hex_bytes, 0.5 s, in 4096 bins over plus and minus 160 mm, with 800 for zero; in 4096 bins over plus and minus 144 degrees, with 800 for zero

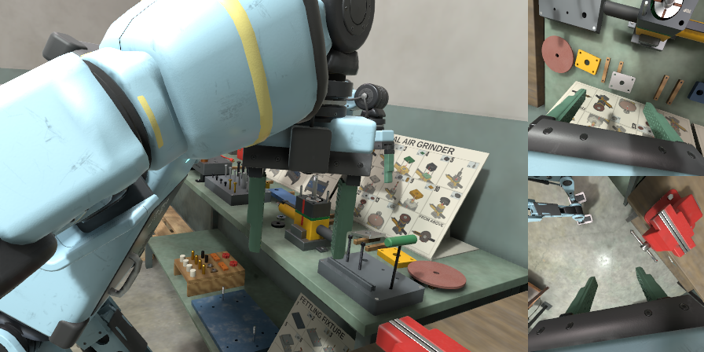R 42 149 354, -1 100 -1, 100 1 -4, 68. L 303 234 1017, 9 98 -16, -50 19 84, 101. Base. Camera 407, 2 24 97, 100 -7 0

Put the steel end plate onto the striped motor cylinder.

8008008008008008006107D88D3CBB802803820141800800800
